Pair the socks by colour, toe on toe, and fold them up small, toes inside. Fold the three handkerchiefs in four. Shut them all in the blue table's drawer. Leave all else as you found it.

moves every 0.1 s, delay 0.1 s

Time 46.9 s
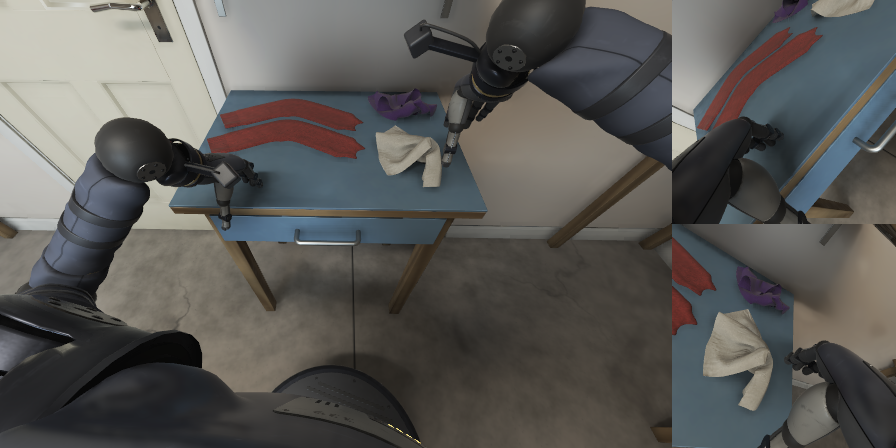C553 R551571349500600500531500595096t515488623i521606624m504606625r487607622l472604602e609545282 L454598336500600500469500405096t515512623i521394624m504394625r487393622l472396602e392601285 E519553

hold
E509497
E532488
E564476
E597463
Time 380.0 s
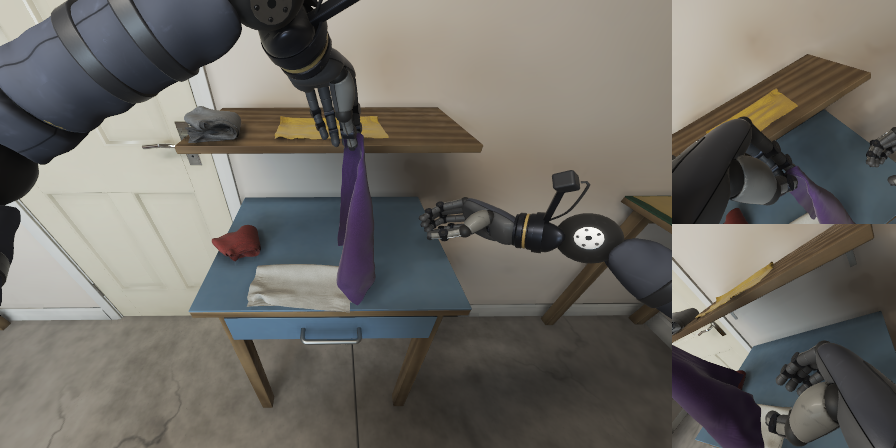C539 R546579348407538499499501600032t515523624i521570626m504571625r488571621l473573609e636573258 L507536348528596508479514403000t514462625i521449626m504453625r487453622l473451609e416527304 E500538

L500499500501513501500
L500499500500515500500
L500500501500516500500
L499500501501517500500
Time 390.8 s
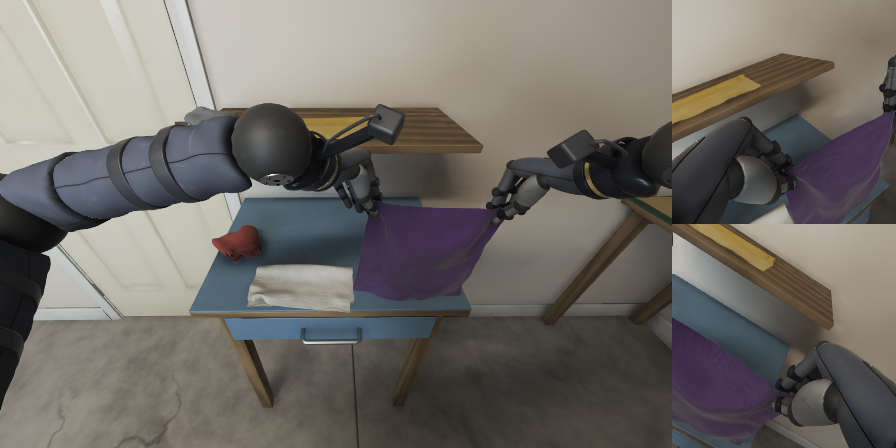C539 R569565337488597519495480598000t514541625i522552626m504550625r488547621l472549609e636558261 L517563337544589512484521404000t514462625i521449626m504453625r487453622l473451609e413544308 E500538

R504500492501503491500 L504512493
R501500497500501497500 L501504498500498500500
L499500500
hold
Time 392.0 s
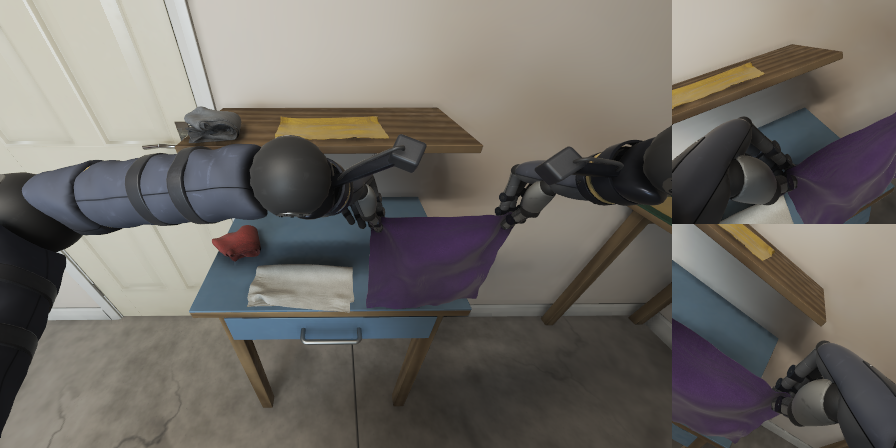C539 R571565335496598520496480598000t514541625i522552626m504550625r488547621l472549609e636557262 L518566335543589515490521403000t514462625i521449626m504453625r487453622l473451609e415545309 E500538

hold
hold
hold
hold
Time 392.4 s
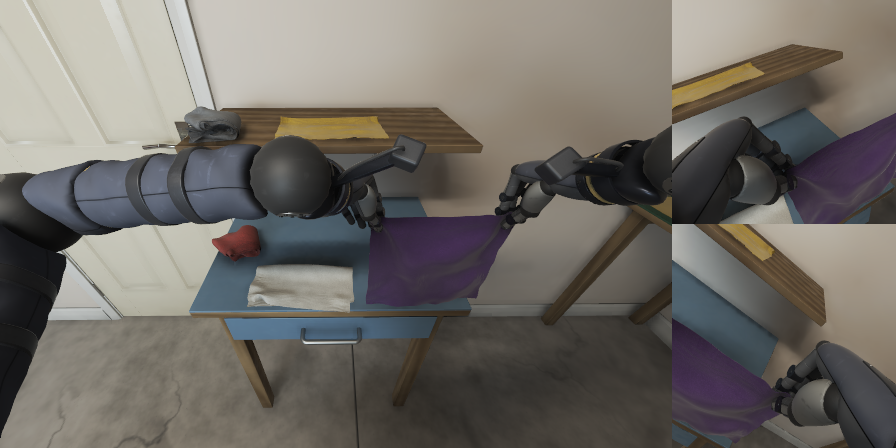C539 R571565335496598520496480598000t514541625i522552626m504550625r488547621l472549609e636557262 L518566335543589515490521403000t514462625i521449626m504453625r487453622l473451609e415545309 E500538

hold
R499507492498500500500 L498506492499500500500e497500499
R498514485496500500500 L496512485498500500500e496500498
R498516482496500500500 L495514481498500500500
R499516483496500500500 L496514482498500500500
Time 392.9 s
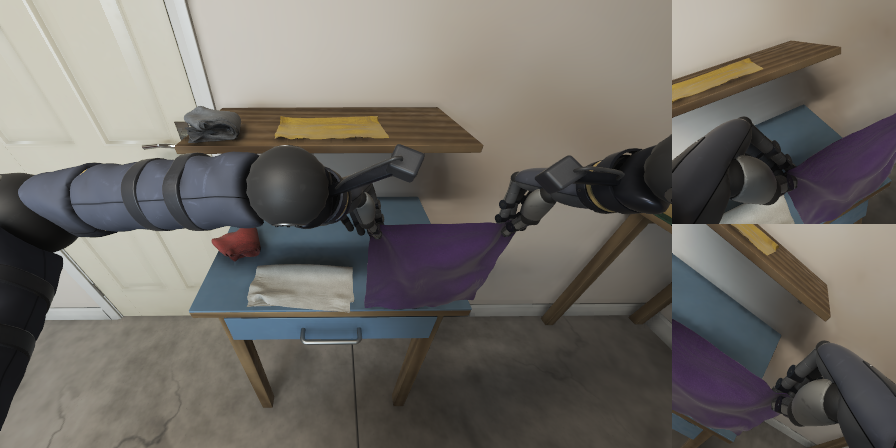C539 R570569331496599517496483598000t514541625i522552626m504550625r488547621l472549609e637558259 L517569331544589513491519402000t514462625i521449626m504453625r487453622l473451609e414545308 E500538

R499518489497500500500 L498517489
R500520496 L499520497
R500521500 L499521500
R500520501 L500521500
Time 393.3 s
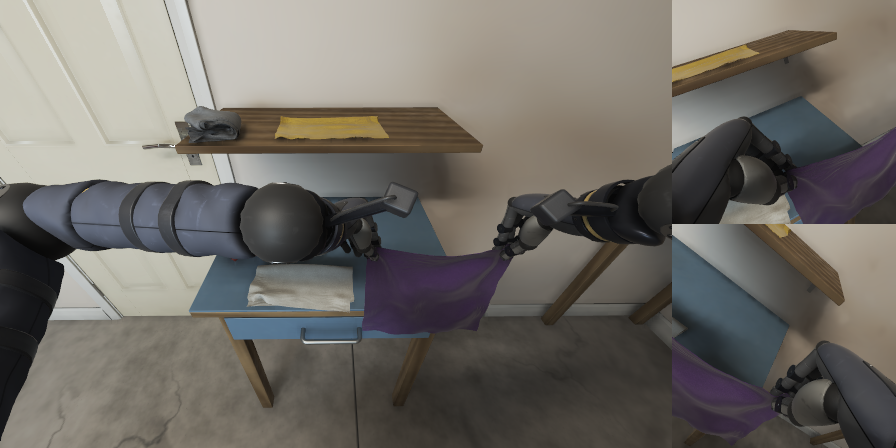C539 R570577327496599514496486599000t514541625i522552626m504550625r488547621l472549609e638559254 L516577327544589512491518402000t514462625i521449626m504453625r487453622l473451609e413550309 E500538

R500520500 L500521500
R500520501 L500520501
R500518508501499500500 L500517509501500501500
R500514516503499501500 L500515516502499501500e499504500
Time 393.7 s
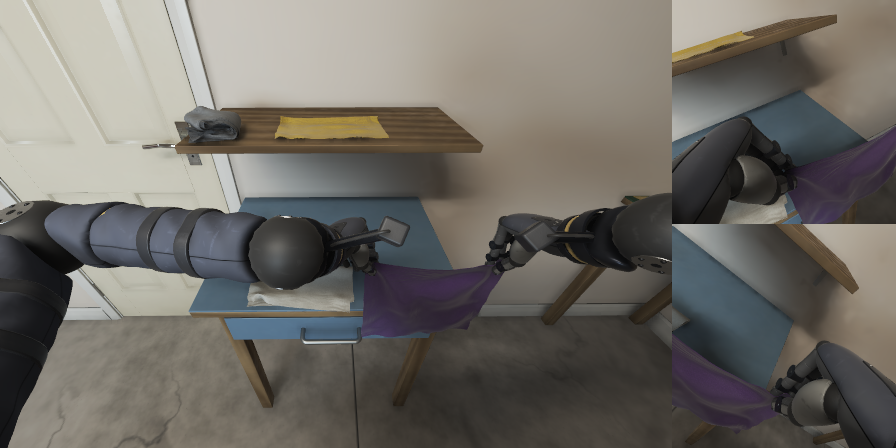C538 R570587329496599514495486599000t514541625i522552626m504550625r488547621l472549609e638560253 L516587329543589512490518402000t514462625i521449626m504453625r487453622l473451609e413556309 E500538

R500513520504499502500e499501503 L500513520502499501500e500503499
R501513520503498502500 L500512521502500502500
R501512520503498502500 L500512520503500502500
R500513519504499502500 L500513520503499501500
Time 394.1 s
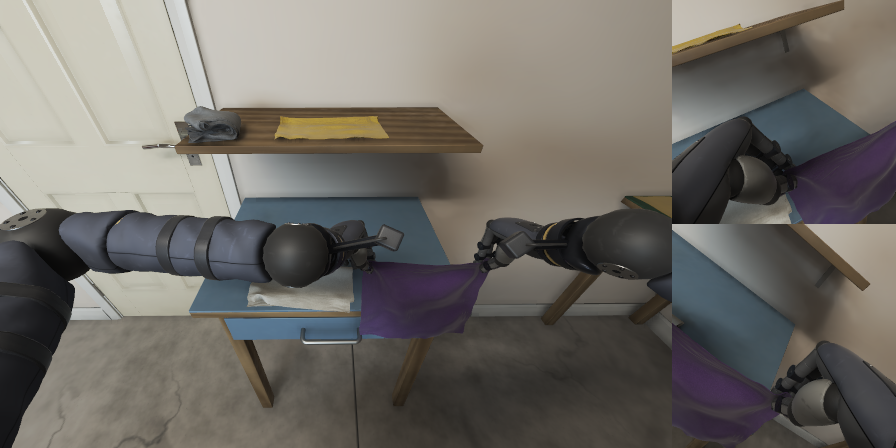C539 R570592338493598518493481598000t514541625i522552626m504550625r488547621l472549609e638562254 L516593338541590516490521403000t514462625i521449626m504453625r487453622l473451609e413558309 E500538

R500513520504499502500 L500513520503499501500
R500513520503499502500 L499513520
R500512520503499502500 L500511520502500501500
R500511521503499502500 L500511521503500502500
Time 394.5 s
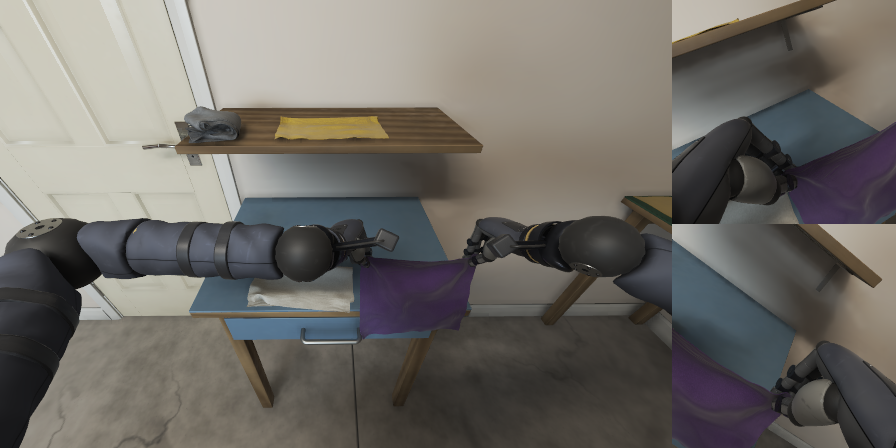C539 R570597346490597522492477597000t514541625i522552626m504550625r488547621l472549609e637565257 L516598346539590518491524403000t514462625i521449626m504453625r487453622l473451609e414562309 E500538

R501511521502499502500 L500512521502499502500e505502502
R500512521502499503500 L500511521502499501500
R500511521502499503500 L500510521503499501500
R500511521502499502500 L500512521502500502500
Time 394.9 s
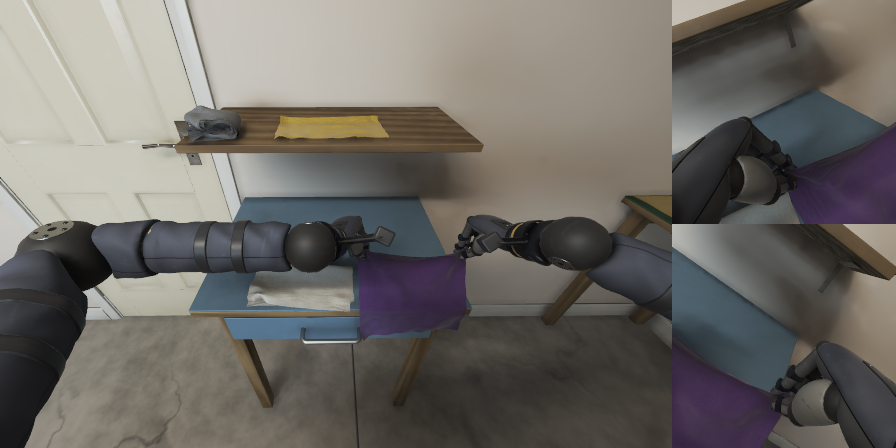C539 R570602355486596525492473596000t514541625i522552626m504550625r488547621l472549609e635568262 L516602355537590522491527404000t514462625i521449626m504453625r487453622l473451609e415563310 E500538

R501511521502499502500 L500511521502500502500
R501511521502499502500 L500511521502499501500
R501511521502499502500 L500511521502499501500e507503502
R500511522502499502500 L500511521503499501500
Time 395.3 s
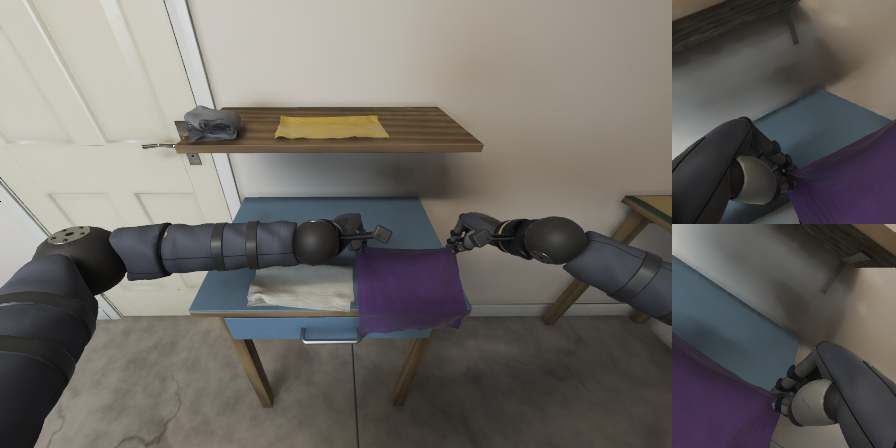C539 R570608366482594527491471595000t514541625i522552626m504550625r488547621l472549609e632572267 L516608366534591525491529405000t514462625i521449626m504453625r487453622l473451609e418566311 E500538

R499510524503499502500 L500508523503499501500
R500508526503499502500 L500508526503500502500
R500506527503499502500e491503516 L500506527504500501500
R500506527504499501500 L500507527504499501500
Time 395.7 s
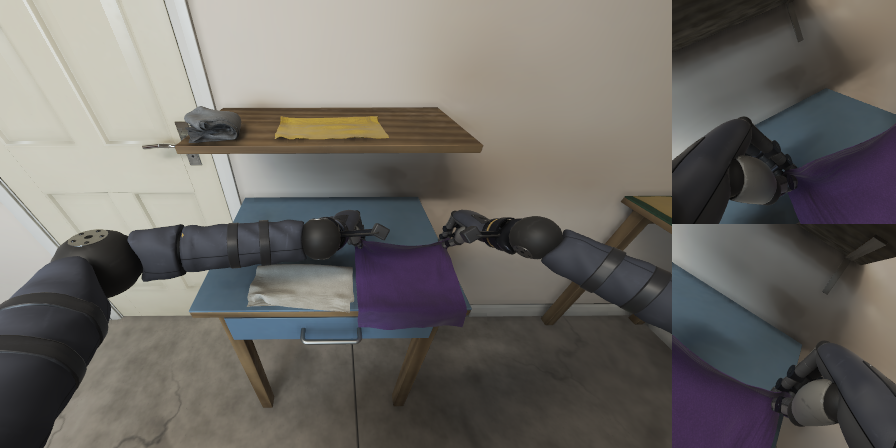C539 R570611376479593530490467594000t514541625i522552626m504550625r488547621l472549609e629575273 L516612376532590529490533406000t514462625i521449626m504453625r487453622l473451609e422568312 E500538

R500506527504499501500 L499506527504499501500e512502503
R500506527504499502500 L499506527504499501500e512501503
R501506527504500502500 L500506526504499501500
R501506525503500501500 L500506525504499501500
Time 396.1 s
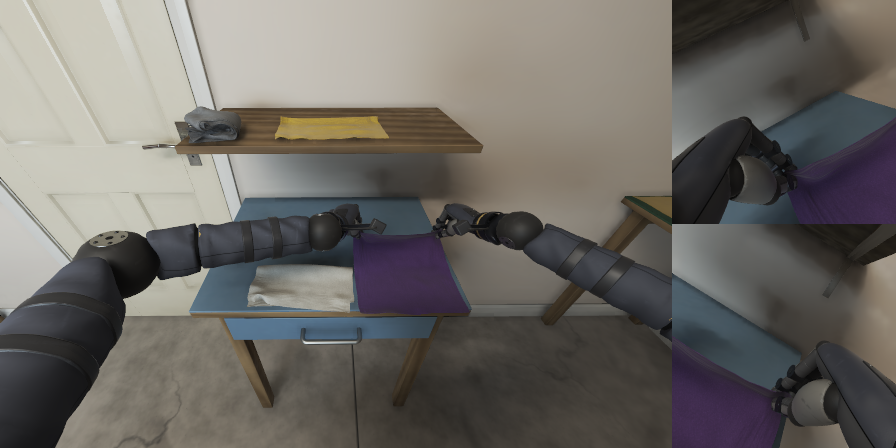C539 R570614388476591535489462592000t514541625i522552626m504550625r488547621l472549609e624577280 L516614388530589534491538408000t514462625i521449626m504453625r487453622l473451609e428569313 E500538

R500503515 L500503515
R500501504501500500500 L500501504
R500499499501500500500
L500499499
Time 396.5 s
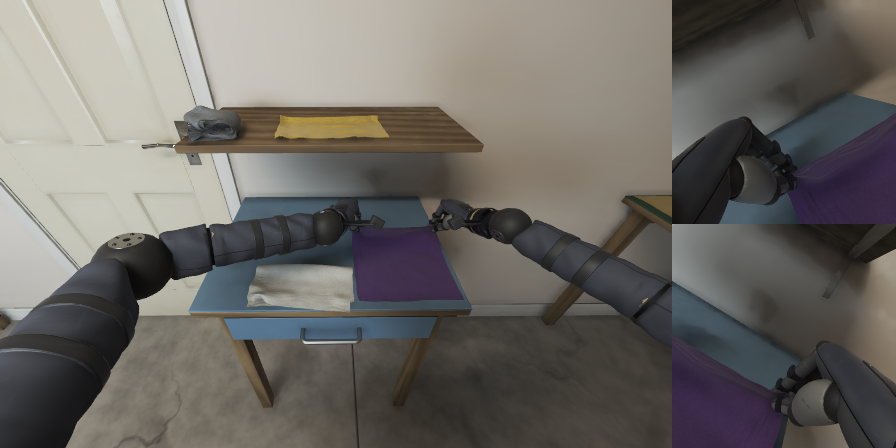C539 R570615393475590537489460591000t514541625i522552626m504550625r488547621l472549609e622578282 L516615393530588537491541409000t514462625i521449626m504453625r487453622l473451609e430570313 E500538

hold
hold
hold
hold
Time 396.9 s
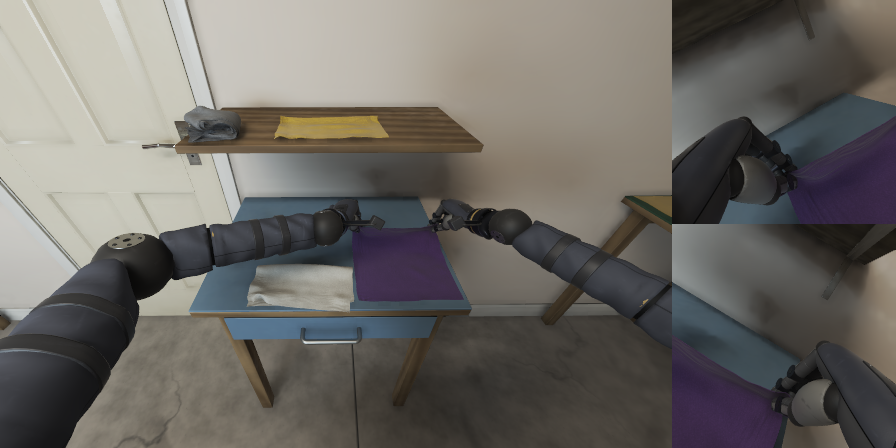C539 R570615393475590537489460591000t514541625i522552626m504550625r488547621l472549609e622578282 L516615393530588537492541409000t514462625i521449626m504453625r487453622l473451609e430570313 E500538

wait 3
L500499499
R500495495502500500500 L500495495502500501500
R500490490504500500500 L500490491504500501500
R500489486504501500500 L500488487504500501500
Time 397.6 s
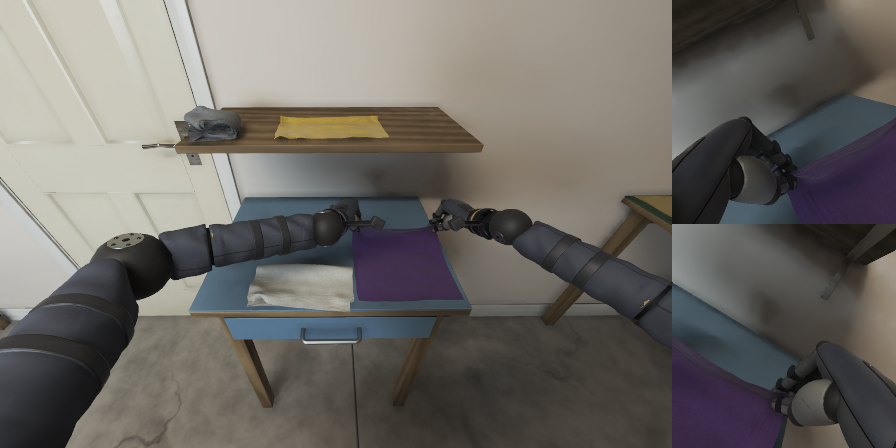C539 R570613391475589539489457590000t514540625i522552626m504550625r488547621l472549609e623578280 L516613391529587539491543410000t514462625i521449626m504453625r487453622l473451609e428570313 E500538

R500490485504501500500 L501490484504499501500
R501492482504500499500 L501492482504499501500e492498498
R501494480504500499500 L501494480504500501500e492499498
R501496478504500500500 L501496478504500501500e493502498
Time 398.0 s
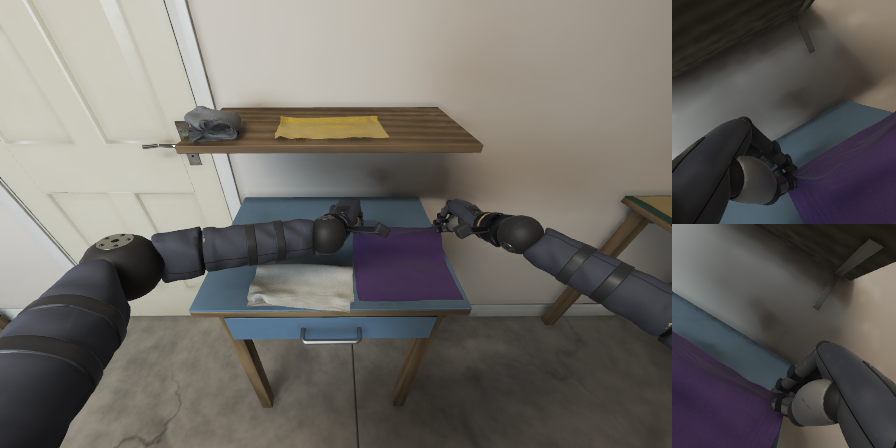C539 R570610385476586544490452587000t514540625i522552626m504550625r488547621l472549609e627579273 L516610385527586544491548413000t514462625i521449626m504453625r487453622l473451609e425570312 E500538

R500499477504500500500 L501499476504500501500e494504498
R500501476504501500500 L501501475504499500500e496505498
R501503475504501500500 L501503475504499500500
R501505474504500500500 L501505474504500501500
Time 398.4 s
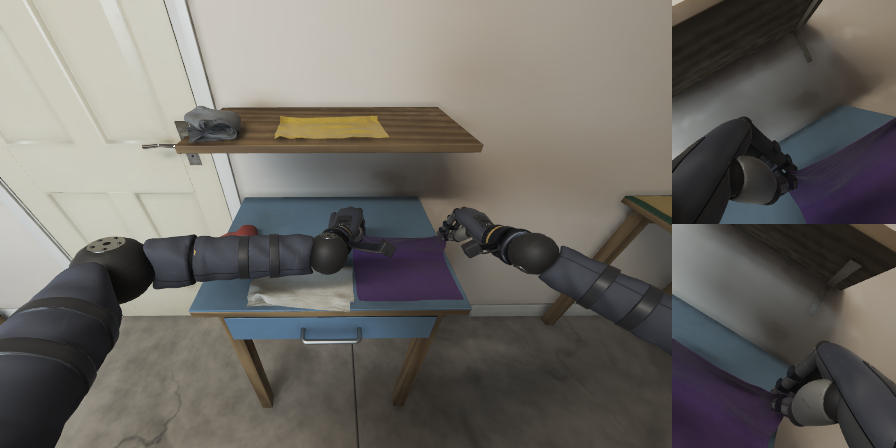C539 R570610375477584550491447584000t514540625i522552626m504550625r488547621l472549609e632580264 L516610375526583550492553416000t514462625i521449626m504453625r487453622l473451609e423572311 E500538

R501507475504500500500 L501507474504500501500
R501509476504500500500 L501509475505500501500e500509498
R500511476504500499500 L501512476504499501500
R501513477504501499500 L501513478504499501500
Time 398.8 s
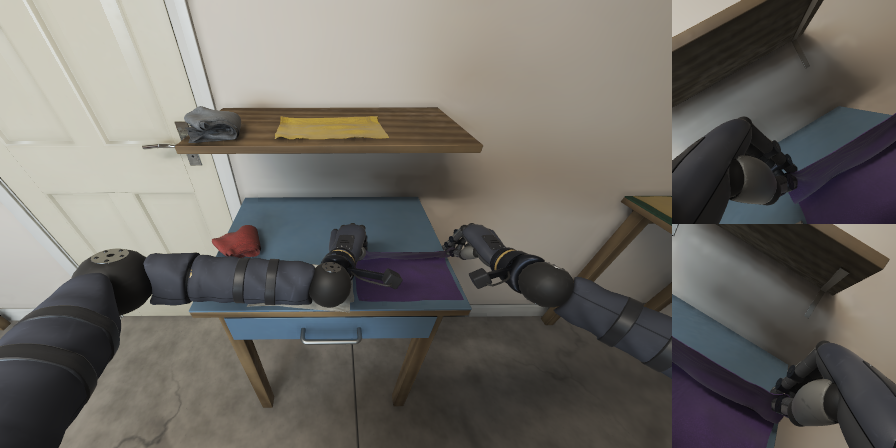C539 R571613364477580555491442581000t514540625i522552626m504550625r488547621l472549609e634582254 L517613364525579555491559420000t514462625i521449626m504453625r487453622l473451609e423577310 E500538

R501515479504501500500 L501514479504500501500
R500516482504500500500 L501515481504500501500
R500516484504500500500 L500517483504500501500e505512497
R500516486504500500500 L500517487504500501500
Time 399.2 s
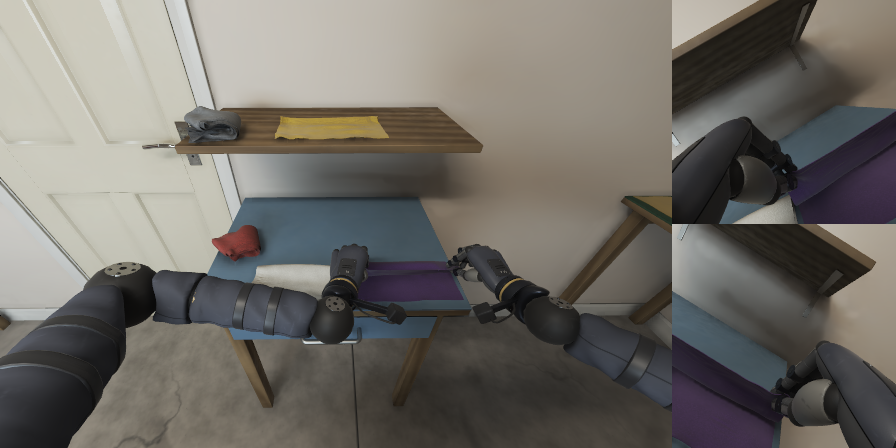C539 R571619356478577560491437577000t514540625i522552626m504550625r488547621l472549609e635585246 L517619355524576560491563423000t514462625i521449626m504453625r487453622l473451609e424583309 E500538

R501516489504500499500e498510488 L501516489504500501500
R501510494e499506494 L501510493
R500503498501501500500e499503498 L500503498
Re500500500
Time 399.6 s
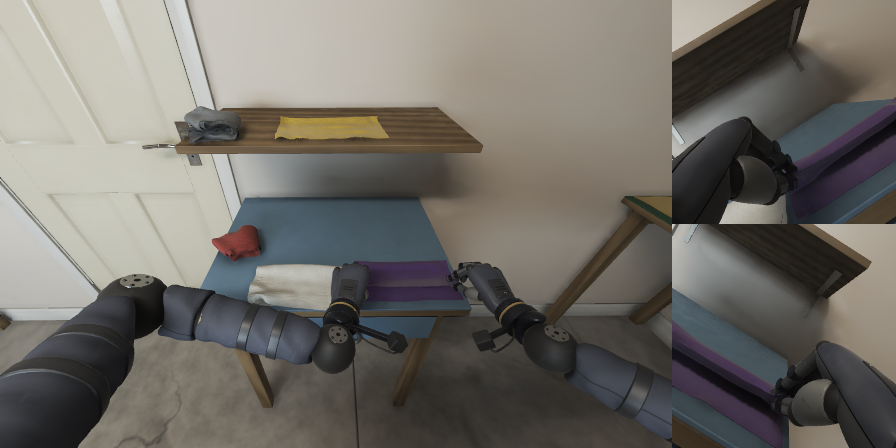C539 R572624352479574564491434574000t514540625i522551626m504550625r488547621l472549609e634588243 L517624351523574564490567426000t514462625i521449626m504453625r487453622l473451609e425586308 E500538

R500500500500500500500
hold
R500500500
L500500500501499500500
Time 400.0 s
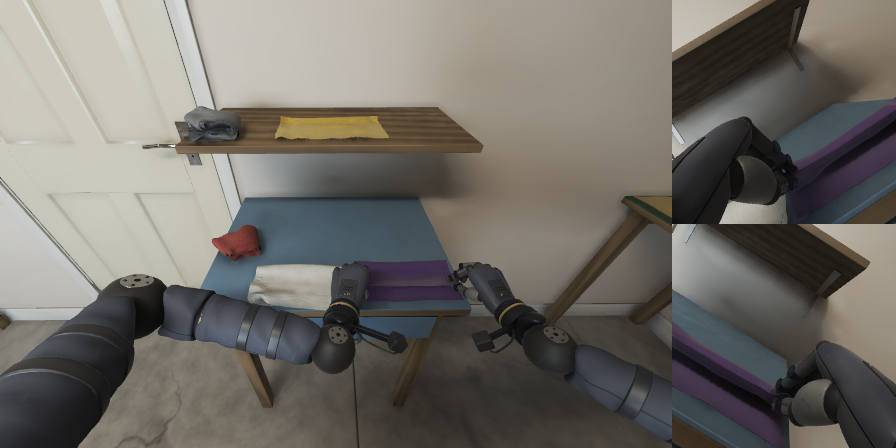C539 R572624352479574564491433574000t514540625i522551626m504550625r488547621l472549609e634588243 L517624351523574563490567426000t514462625i521449626m504453625r487453622l473451609e425586308 E500538

R499503499503501499500 L500503499503498501500
R500506497506502498500 L500506497505498502500
R500509496507503498500 L501508496507497502500
R500509496507503498500 L502507496507497502500
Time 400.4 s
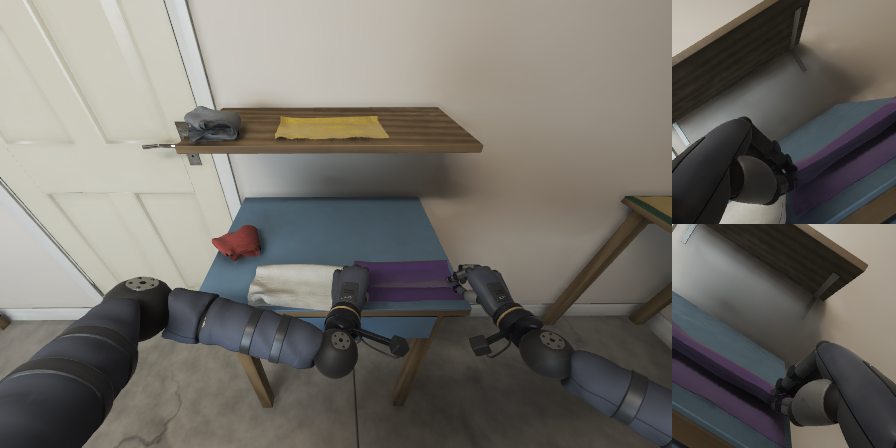C539 R572626351482571568491430570000t514540625i522551626m504550625r488547621l472549609e632593240 L517626351520571568491570430000t514462625i521449626m504453625r487453622l473451609e428590307 E500538

R500506498505502498500 L501505497505498502500
hold
hold
hold
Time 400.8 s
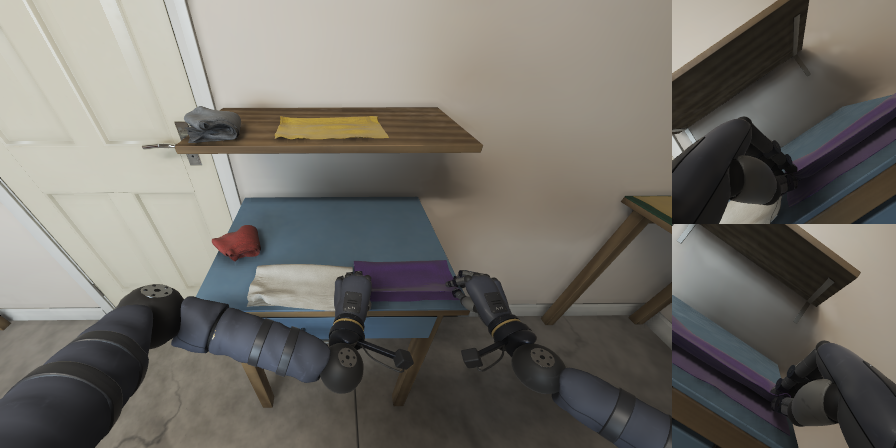C539 R572628351485567573492426566000t514540625i522551626m504550625r488547621l472549609e630597238 L518627350516567573491574434000t514462625i521449626m504453625r487453622l473451609e430591307 E500538

hold
R500498500501500500500t502513495i499491497m501498499r500501500l500501500 L500498501501500500500t502485495i499509497m500503499l499499500
R500497500t501505497i499498499m500504500r499507501l500505500 L500497501502500499500t501493497i500501499m500496500r500494500l498494501
R499497500502500501500t501494499i500509500m500512500r500513501l499514501 L500497500502500499500t501504499i500490501m500487501r500487500l499487501
R499497500503500501500t501489499i499513500m500514500r500517501l499520501 L500498500502500500500t500510499i500487500m501486499r500484500l500485500
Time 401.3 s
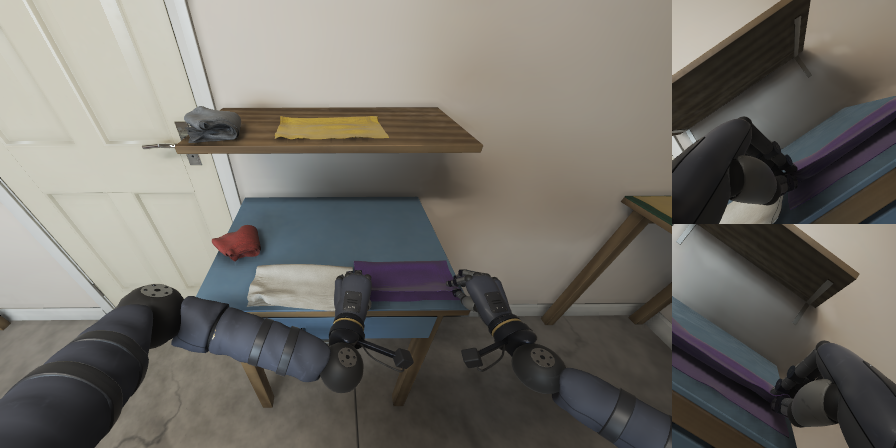C539 R572627351485566574492425566000t514539625i521551626m504552625r487551622l472552609e630598237 L518626350517565574492576435000t514461625i521448626m504451625r487450622l471447609e430591307 E500538

R500498500t502487500i500515500m500512501r501511500l500514500 L500497500502500500500t501512500i500484500m500486500
R500497500502500500500t500492500i500509499r500507499l501506499 L500497500502500500500t500508500i500492499m500492500r500493500l501493499e502497502
R500497500503500500500m500502500 L500497500503500500500t500503500
R500497499 L500497499i500501500
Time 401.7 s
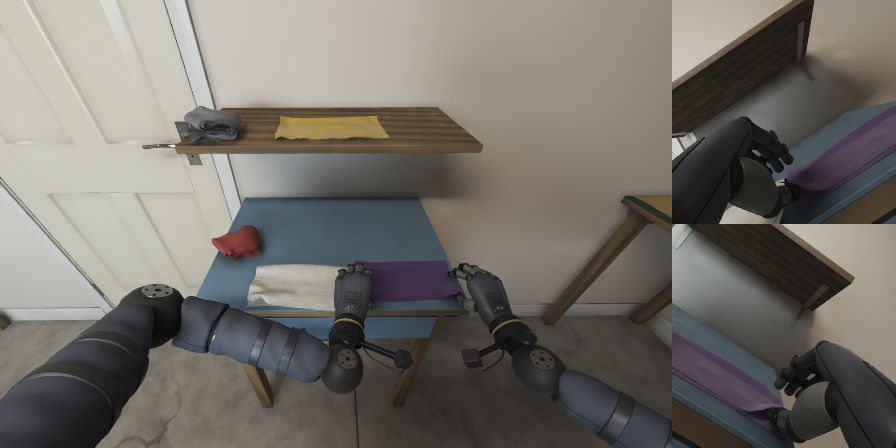C539 R572625351484563576492422563023t515528624i521566625m504566625r488565622l472568610e629599236 L518625351517563576491578437023t515472624i521434625m504435625r487435622l472433609e430591307 E500538

R500498495501500500500 L499498495501500499500
R500498491i500499500 L499498491
R501498489 L499499489t500499500
R501499489t500501500 L499499489
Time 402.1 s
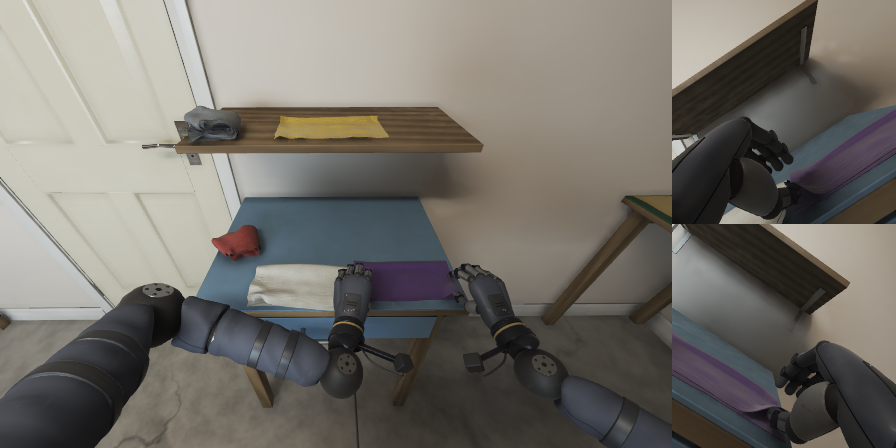C539 R572624348484562577492422561023t515528624i521565625m504565625r487566621l472568609e630598234 L518624348518562577492579439023t515472624i521435626m504435625r487434622l472432609e430591307 E500538

R502499489 L499499488
R501498489 L497497488e500499500
R500492491496501499500 L489491489498499501500e493493501
R499486493492502498500 L482485489495498503500e485489501
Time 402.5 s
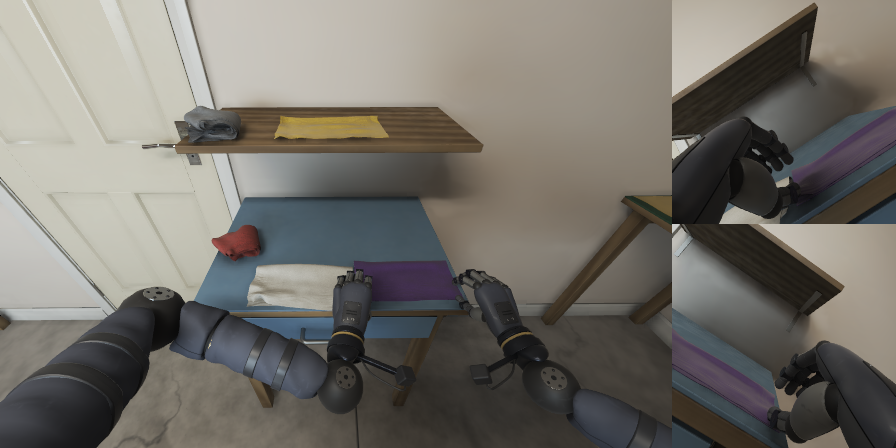C539 R572623343485564576493423563022t515528624i521565625m504565625r487566621l472568609e632593232 L515622342517563576492578438022t515472624i521435626m504435625r487434622l472432609e428591307 E500538

R499484494491502497500 L478482488493498503500e481488500
R499485494490502497500 L477482488493498502500e480488500
R499484494490503497500 L478482489493499502500e480487499
R499484494490503497500 L478482489493498503500e480487499
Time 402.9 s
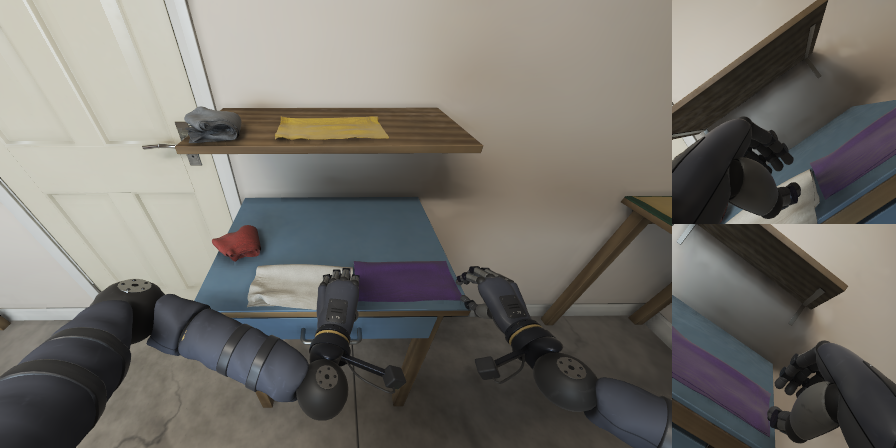C539 R572617341490573567492432573022t515529624i521565625m504565625r487566621l472568609e638579237 L507616337513570570491572431022t515472624i521435626m504435625r487434622l472432609e420586306 E500538

R499484494490502497500 L478482488494498503500e482487498
R499486494491502498500 L479484489494498503500
R500491496495501499500 L487489493
hold
